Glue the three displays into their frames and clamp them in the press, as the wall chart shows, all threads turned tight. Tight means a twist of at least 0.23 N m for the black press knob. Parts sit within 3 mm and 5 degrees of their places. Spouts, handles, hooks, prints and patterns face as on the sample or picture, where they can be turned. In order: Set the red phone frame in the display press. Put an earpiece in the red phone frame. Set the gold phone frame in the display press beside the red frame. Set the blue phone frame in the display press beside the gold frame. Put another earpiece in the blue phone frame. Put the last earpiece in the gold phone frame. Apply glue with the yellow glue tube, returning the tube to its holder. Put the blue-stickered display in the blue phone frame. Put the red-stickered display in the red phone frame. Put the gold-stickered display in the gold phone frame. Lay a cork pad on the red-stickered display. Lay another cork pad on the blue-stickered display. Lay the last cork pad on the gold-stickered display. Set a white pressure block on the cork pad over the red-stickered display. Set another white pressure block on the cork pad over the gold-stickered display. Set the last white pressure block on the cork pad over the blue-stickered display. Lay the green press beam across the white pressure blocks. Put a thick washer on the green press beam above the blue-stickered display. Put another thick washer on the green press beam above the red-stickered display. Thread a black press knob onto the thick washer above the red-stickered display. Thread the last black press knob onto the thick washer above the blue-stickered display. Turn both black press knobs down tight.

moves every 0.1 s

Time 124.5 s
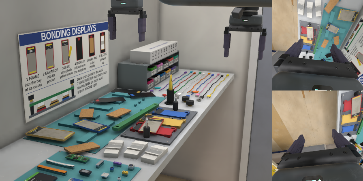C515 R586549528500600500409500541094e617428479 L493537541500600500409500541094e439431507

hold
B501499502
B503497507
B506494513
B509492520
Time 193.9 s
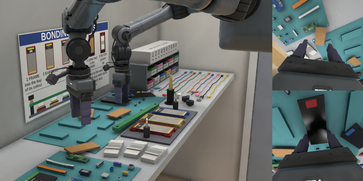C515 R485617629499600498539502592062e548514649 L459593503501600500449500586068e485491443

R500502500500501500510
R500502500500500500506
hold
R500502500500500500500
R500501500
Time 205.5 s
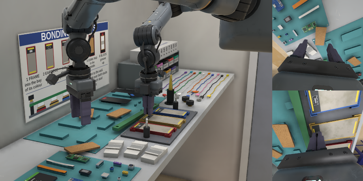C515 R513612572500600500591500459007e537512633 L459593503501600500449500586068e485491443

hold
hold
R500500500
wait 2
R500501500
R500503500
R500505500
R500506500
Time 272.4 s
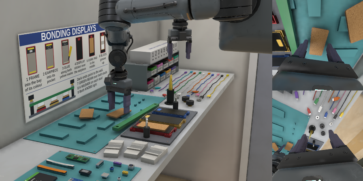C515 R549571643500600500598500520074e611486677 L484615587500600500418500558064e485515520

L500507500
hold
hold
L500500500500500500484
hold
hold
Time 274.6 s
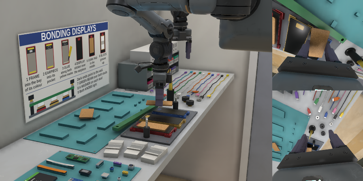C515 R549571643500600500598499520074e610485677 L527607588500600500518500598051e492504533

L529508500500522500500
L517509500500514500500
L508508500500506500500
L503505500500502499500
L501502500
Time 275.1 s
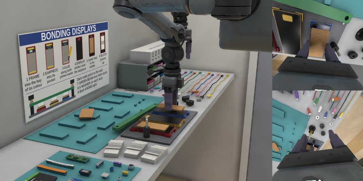C515 R549571643500600500598499520074e610485677 L536611588500600500541500591051e496506538

hold
hold
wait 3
L500501500500500501500
L500503500
L500505500
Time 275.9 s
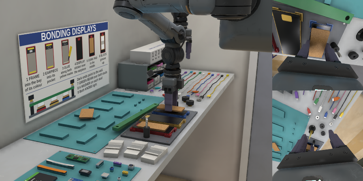C515 R549571643500600500598500520074e610485677 L536612588500600500541500591051e496506538

L500506500
L500506500
L500504500500500500510
L500502499500500500509
hold
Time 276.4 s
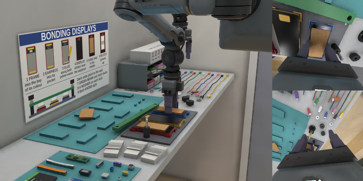C515 R549571643500600500598500520074e610485677 L536614588500600500541500591051e497508538

hold
hold
hold
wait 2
L500495500
L498490500
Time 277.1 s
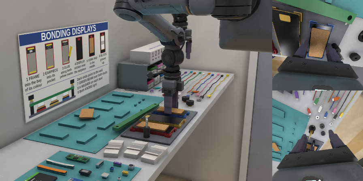C515 R549571643500600500598500520074e610485677 L536614588500600500541500591060e497507538

L489487500500504500500
L477486500500509500504
L464487499500513500500
L456490499500516500500
L451492499500519500500e489482484
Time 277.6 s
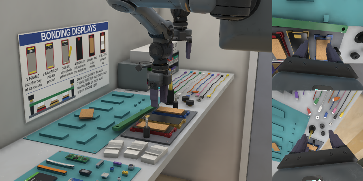C515 R549571643500600500598500520074e611485677 L521607587499600500558500582064e491500532

L449494498500520500500e491482485
L447495498500520500500
L447496498500520500500
L447498499500520500500
L448499499500519500500
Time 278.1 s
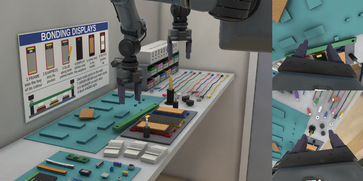C515 R549571643500600500598500520074e611485677 L492605586500600500584500554064e488493525

L448500499500520500500
L447501498500520500500e497510497
L448502499500520500500e495521496
L450505498500519500500e499522502
L456507498500517501500e503520507
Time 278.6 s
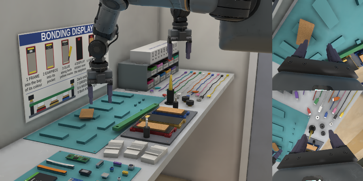C515 R549572643500600500598500520074e611486677 L463606586501600500598499520064e487499525

L465508499500514501500e506522508
L478510500500509500500e506519509
L489509499500505500500e504513506
L495504500
hold
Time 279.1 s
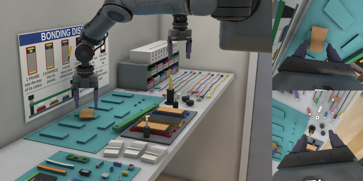C515 R549571643500600500598500520074e611485677 L452609585500600500600500504064e489507528

L500501500
hold
L500500500
hold
hold
L500504500
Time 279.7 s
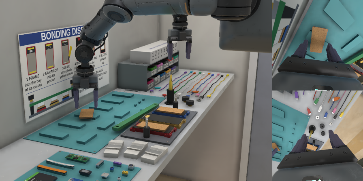C515 R549571643500600500598500520074e611485677 L452610585500600500600500504064e489508528

L500509501
L501513501
L500514500e504515503
L500512500e503514502
L500508500e502508501
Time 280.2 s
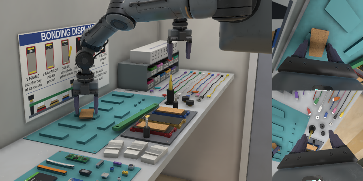C515 R549572643500600500598499520074e611486677 L452617585500600500600500504064e491514530

Le501502500
hold
L500500500
L501500500500500500484
hold
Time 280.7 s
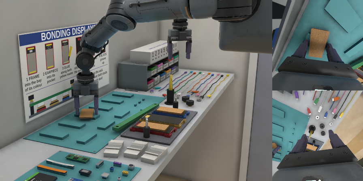C515 R549571643500600500598500520074e611486677 L452617585500600500600500504064e491514530

hold
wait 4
L500500500500500500496
hold
hold
L500495500
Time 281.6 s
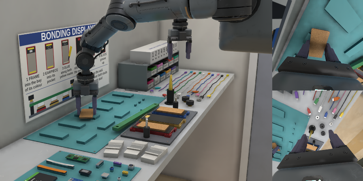C515 R549571643500600500598500520074e611486677 L452617585500600500600500504051e491514530

L502490499500498500500
L512486497500494500500
L525486493500490500500
L537487490500485500500
L545489488500481500500
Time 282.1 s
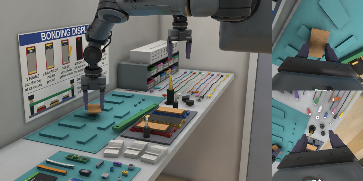C515 R549571643500600500598500520074e611486677 L462610582499600500598501520051e484507520

L550491488500479500500
L553494487500478499500
L554496486500477499500
L554497486500477499500
L554499487500477499500e499503496
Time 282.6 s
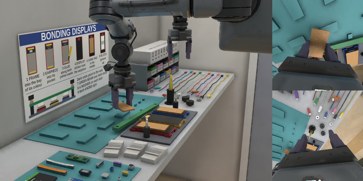C515 R549571643500600500598500520074e611486677 L491606575499600501581500558051e480509509

L554500487500477499500e501498503
L553502487500478500500e503497509
L551504486499478500500e505499514
L545507488499480499500e505507512
L537508490500484499500e505511510
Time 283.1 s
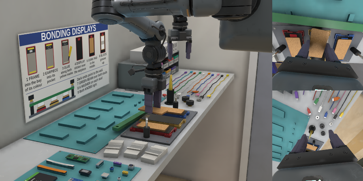C515 R549571643500600500598499520074e610485677 L519608568499600500551500586051e481509513

L524509494500490500500e503511506
L512508497500495500500e502509503
L505505499e501505501
L502502499500499500500e501503501
L500501500
